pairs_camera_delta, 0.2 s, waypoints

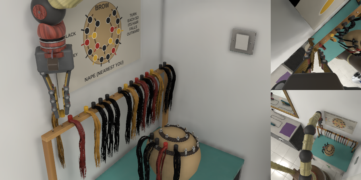R -208 51 866, 0 89 45, 97 -11 21, 12. Base. Camera 1543, 0 -89 -45

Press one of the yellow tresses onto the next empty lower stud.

position x=+2 y=-85 z=-45 rotation rx=+0.1 ry=+0.3 rz=-0.2 grip=-12 | base forward=+0 left=-1 turn_left=+0.0
